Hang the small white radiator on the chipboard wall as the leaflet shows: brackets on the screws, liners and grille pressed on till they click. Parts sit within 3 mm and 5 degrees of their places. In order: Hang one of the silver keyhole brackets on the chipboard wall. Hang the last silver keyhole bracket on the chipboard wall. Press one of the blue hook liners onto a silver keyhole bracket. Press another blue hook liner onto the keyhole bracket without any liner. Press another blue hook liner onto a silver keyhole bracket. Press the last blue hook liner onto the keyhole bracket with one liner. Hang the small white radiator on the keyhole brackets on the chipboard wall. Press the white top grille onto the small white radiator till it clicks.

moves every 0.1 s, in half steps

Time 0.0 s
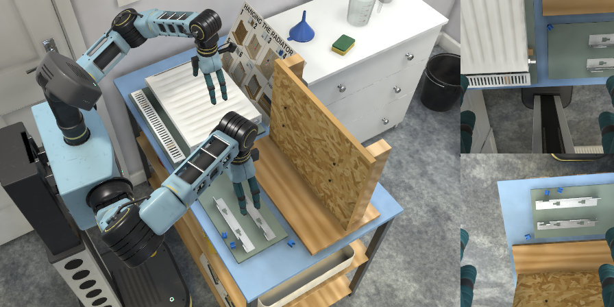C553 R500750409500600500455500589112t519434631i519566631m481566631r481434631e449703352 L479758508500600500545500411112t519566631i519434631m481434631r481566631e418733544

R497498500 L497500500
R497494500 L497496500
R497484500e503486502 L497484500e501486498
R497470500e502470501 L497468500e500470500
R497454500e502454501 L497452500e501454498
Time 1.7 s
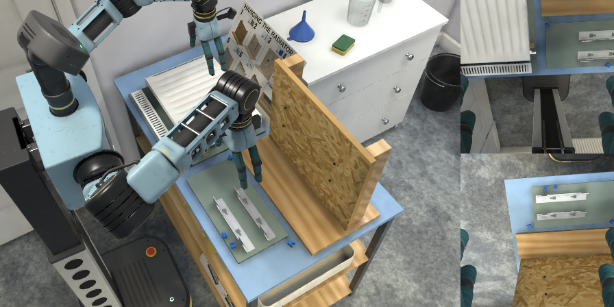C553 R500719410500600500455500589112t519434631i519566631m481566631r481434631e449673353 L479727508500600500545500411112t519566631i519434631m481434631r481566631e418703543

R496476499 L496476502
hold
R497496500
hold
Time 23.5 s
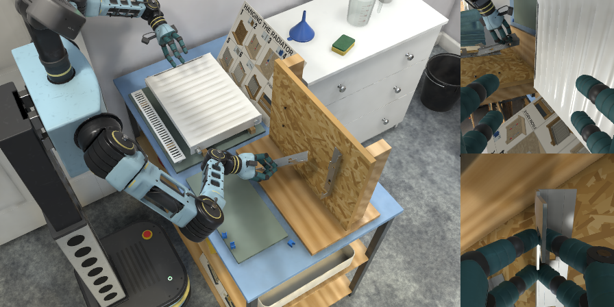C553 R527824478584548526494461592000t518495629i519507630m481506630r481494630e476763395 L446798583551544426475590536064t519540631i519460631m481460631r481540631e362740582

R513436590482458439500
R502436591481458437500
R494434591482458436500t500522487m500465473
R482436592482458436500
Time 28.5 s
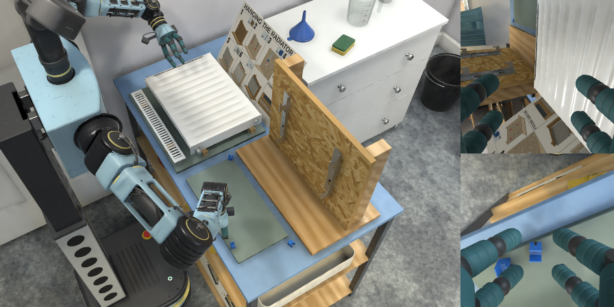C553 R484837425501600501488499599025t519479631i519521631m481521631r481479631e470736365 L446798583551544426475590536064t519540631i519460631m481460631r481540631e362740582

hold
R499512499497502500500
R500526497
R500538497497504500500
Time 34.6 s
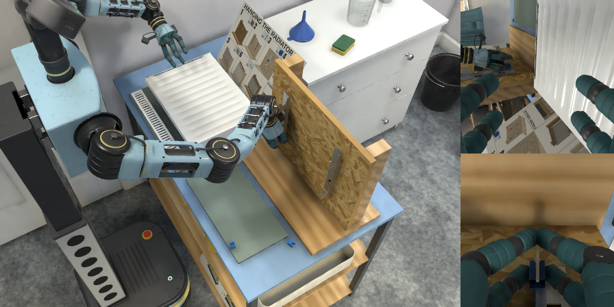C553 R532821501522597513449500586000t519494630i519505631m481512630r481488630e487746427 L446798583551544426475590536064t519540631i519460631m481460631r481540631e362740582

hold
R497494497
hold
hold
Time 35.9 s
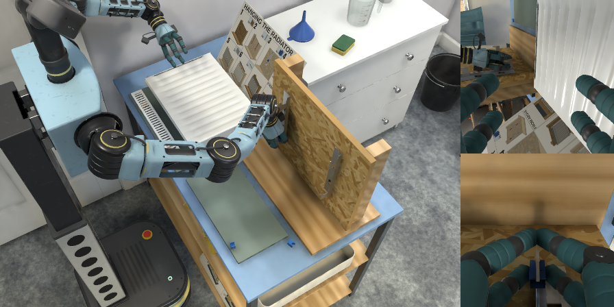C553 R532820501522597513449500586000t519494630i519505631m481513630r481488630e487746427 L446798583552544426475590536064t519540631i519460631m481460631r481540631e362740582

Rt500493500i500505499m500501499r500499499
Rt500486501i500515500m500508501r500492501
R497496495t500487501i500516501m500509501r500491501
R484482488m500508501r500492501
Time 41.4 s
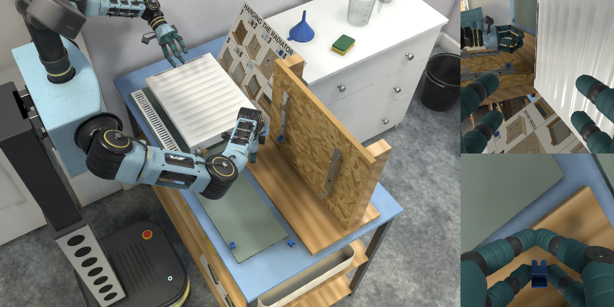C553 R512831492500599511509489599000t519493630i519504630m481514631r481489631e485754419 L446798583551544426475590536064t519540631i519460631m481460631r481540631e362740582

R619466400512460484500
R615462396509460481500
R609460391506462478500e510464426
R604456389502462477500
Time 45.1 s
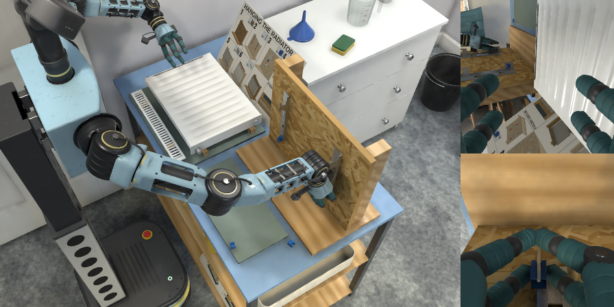C553 R565821445523596513449501586000t519493630i519504630m481514631r481489631e488744402 L446798583551544426475590536064t519540631i519460631m481460631r481540631e362740582

hold
hold
hold
hold
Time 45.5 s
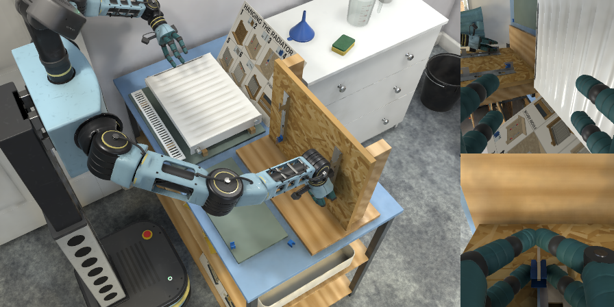C553 R565820445523597513449501586000t519493630i519504630m481514631r481489631e489743401 L446798583552544426475590536064t519540631i519460631m481460631r481540631e362740582

hold
R499498499
R499496499
hold
R500496497
hold
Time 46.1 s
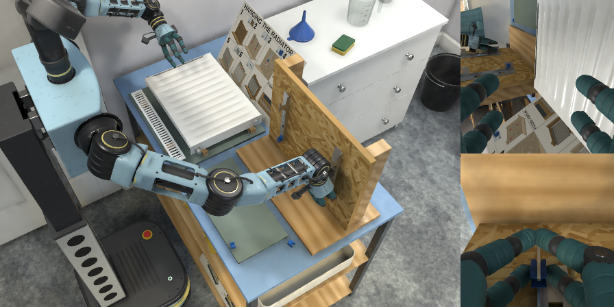C553 R565819445523597513449501586000t519493630i519504630m481514631r481489631e489743401 L446798583551544426475590536064t519540631i519460631m481460631r481540631e362740582

hold
hold
R499504499
R499508499i500487493m500484493
Rt500503498i500494496m500489496r500510495
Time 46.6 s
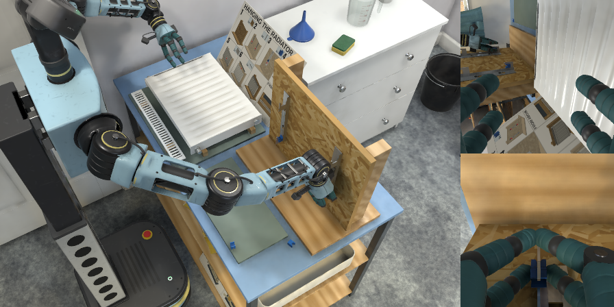C553 R565820445523597513449501586000t519493630i519504630m481514631r481489631e489743402 L446798583551544426475590536064t519540631i519460631m481460631r481540631e362740582

R499502499t500493501i500507500m500499499r500499499
Rt500487501i500515501m500506500r500491500
R494494497t500487501i500516501m500508500r500490500
R482482490i500512501m500508500r500491500
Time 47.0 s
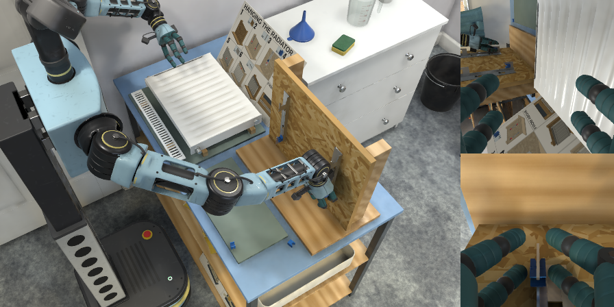C553 R565820445523597513449501586020t519481631i519517631m481519631r481481631e488743402 L446798583551544426475590536064t519540631i519460631m481460631r481540631e362740582

R463468478m500504500r500496500
R436466464500496503500
R410478454499490504500
R391514454496474507500m500499500
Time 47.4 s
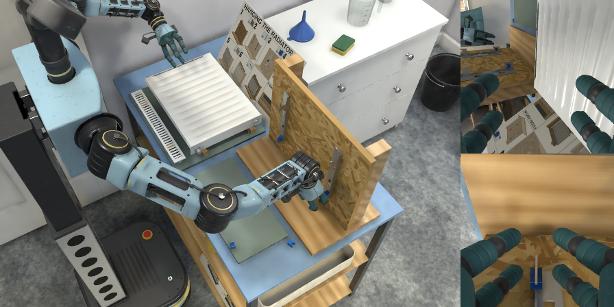C553 R554815439522597513447501585026t519479631i519521631m481522631r481479631e485740388 L446798583551544426475590536064t519540631i519460631m481460631r481540631e362740582

R384550458493458510500
R380576463491444513500
R377582460489436512500
R376576453488430511500
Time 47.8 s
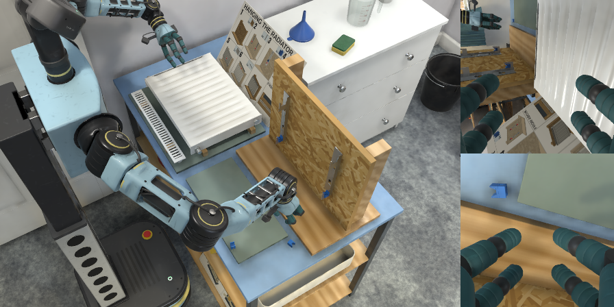C553 R534827433513598513423502564026t519479631i519521631m481521631r481479631e479740377 L446798583551544426475590536064t519540631i519460631m481460631r481540631e362740582

R375564445486426509500
R376550437488422508500
R382538434486422506500
R390526437488422505500
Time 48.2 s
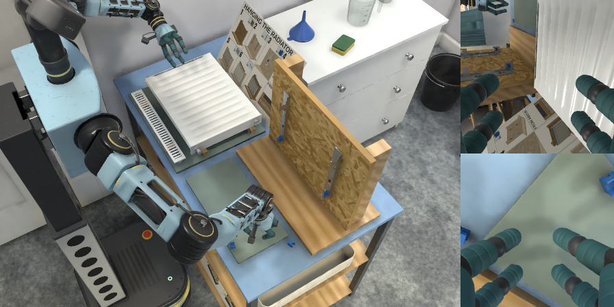C553 R514836422504600509403502524026t519479631i519521631m481521631r481479631e473738369 L446798583551544426475590536064t519540631i519460631m481460631r481540631e362740582

R399516439486422504500
R408506444486420504500
R415500451486424504500
R441498466490446502500
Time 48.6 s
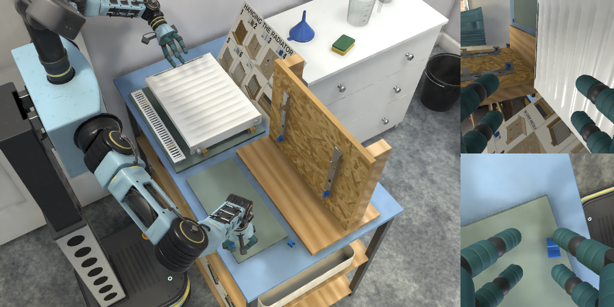C553 R498837413501600502402501478026t519479631i519521631m481521631r481479631e468733362 L446798583551544426475590536064t519540631i519460631m481460631r481540631e362740582

R468498482
hold
hold
hold
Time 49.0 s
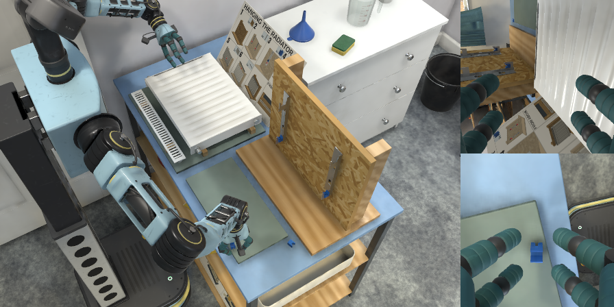C553 R496837412500600500404500471026t519479631i519521631m481521631r481479631e467732361 L446798583551544426475590536064t519540631i519460631m481460631r481540631e362740582

R500514500500502500500
R500528500
R501540501500504500500
R501542501
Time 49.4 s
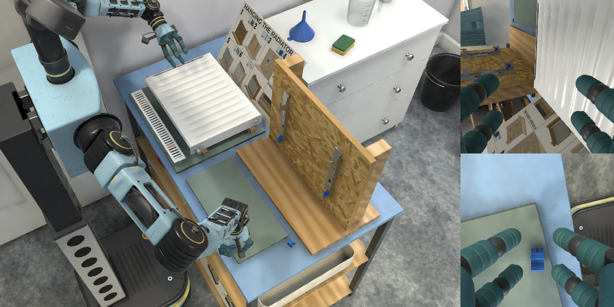C553 R496842412500600500404500472026t519479631i519521631m481521631r481479631e468734363 L446798583551544426475590536064t519540631i519460631m481460631r481540631e362740582

R501536501e515518519
R500526500t500504500i500495500m500496500r500505500
R499514499500500500500
R499508499t500504500i500495500
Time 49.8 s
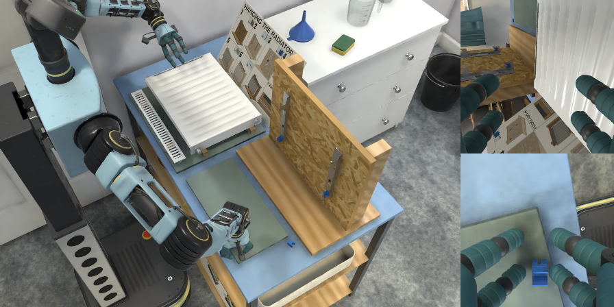C553 R497846412500600500404500473019t519482631i519517631m481518631r481482631e470736365 L446798583551544426475590536064t519540631i519460631m481460631r481540631e362740582

Rt500504500i500495500m500496500r500505500
Rt500504500i500495500m500496500r500505500
Rt500504500i500495500m500496500r500505500
Rt500504500i500495500m500496500r500505500
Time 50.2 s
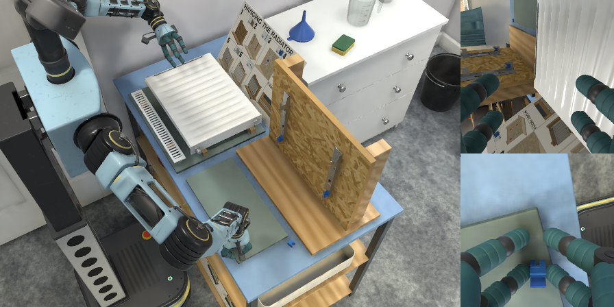C553 R497846412500600500404500473009t519487631i519512631m481515631r481486631e470737365 L446798583551544426475590536064t519540631i519460631m481460631r481540631e362740582

Rt500504500i500495500m500501500r500501500
Rt500504500i500495500m500501500r500499500
Rt500504500i500495500
Rt500504500i500495500
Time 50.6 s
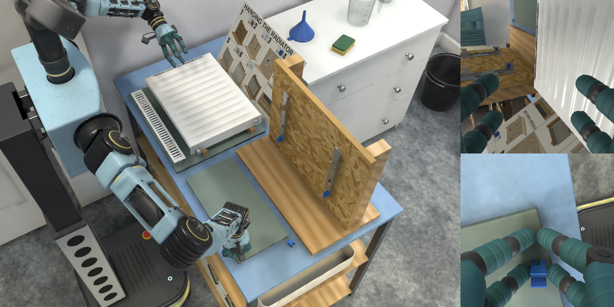C553 R497846412500600500404500473000t519491631i519507631m481516631r481486631e470737365 L446798583551544426475590536064t519540631i519460631m481460631r481540631e362740582

R499502499t500504500
Rt500503499i500494497m500493498r500507498
Rt500505497i500491495m500490496r500510496
Rt500506497i500488494m500489496r500512496
Rt500507497i500487494m500488496r500512495
Ri500486493m500487495r500513495
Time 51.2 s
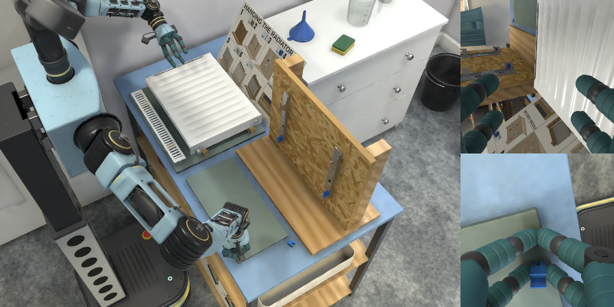C553 R497846412500600500404500473000t519494630i519506631m481513631r481488631e470737365 L446798583551544426475590536064t519540631i519460631m481460631r481540631e362740582

R499486499t500507497i500485493m500486495r500514494
R499460499t500508496i500484492m500485494r500516493
R512430505500508500500t500509496i500483491m500484493r500517493
R533406514501522499500t500510495i500482490m500483492r500518492
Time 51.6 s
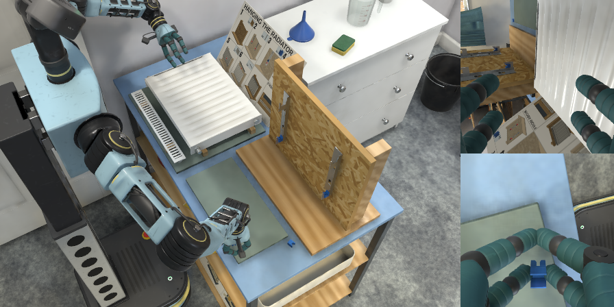C553 R498839413500600500403500475000t519494630i519505631m481513631r481488631e469734363 L446798583551544426475590536064t519540631i519460631m481460631r481540631e362740582

R558392525504536498500i500481490m500482492r500519492
R578386535504548498500t500511494i500480489m500480491r500520490
R589386542506556500500t500512494i500479488m500479490r500521490
R596386546507560498500t500513493i500478487m500478489r500522488
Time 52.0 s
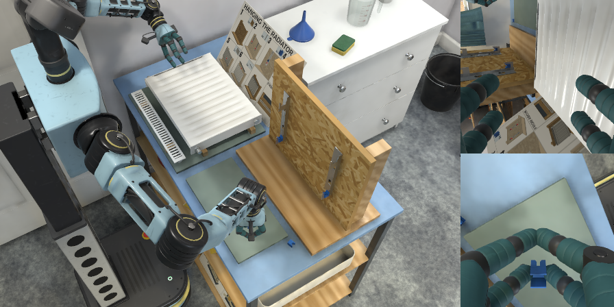C553 R511820419502600503400501503000t519494630i519505631m481513631r481489631e469730362 L446798583551544426475590536064t519540631i519460631m481460631r481540631e362740582

R596386546507562498500i500477486m500477488r500523488
R596384546507562498500t500514493i500476485m500476488r500524487
R597384544505562497500t500515492i500475484m500475487r500525486
R597384544507560495500i500474483m500474486r500526485
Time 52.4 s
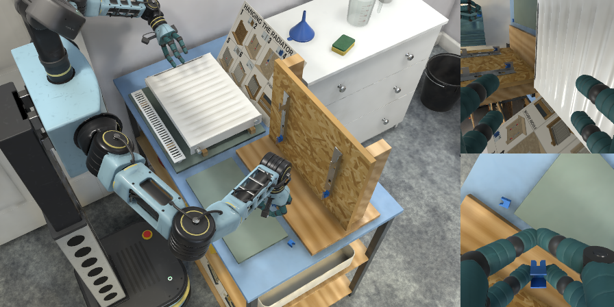C553 R528801426504600505408502538000t519495630i519505631m481513631r481489631e474730367 L446798583552544426475590536064t519540631i519460631m481460631r481540631e362740582

R596386546507560495500t500516491i500473482m500473485r500527484
R596386546507560495500t500517490i500472481m500472484r500528483e550490564
R595386544505562497500t500518490i500471480m500471483r500529482
R595386544505562497500t500518489i500470479m500470482r500530481
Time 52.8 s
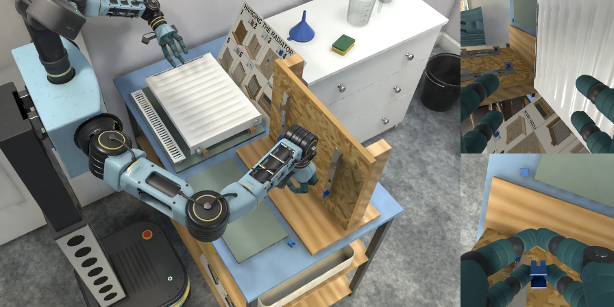C553 R545782434508599507427501568000t519495630i519505631m481513631r481489630e482729377 L446798583551544426475590536064t519540631i519460631m481460631r481540631e362740582

R593394546505556497500t500519489i500469478m500469481r500531481
R592412547505548497500t500519488i500468477m500468480r500532479
R583444542504536496500t500520488i500467476m500467479r500533479
R570484539t500521487i500466474m500466478r500534477
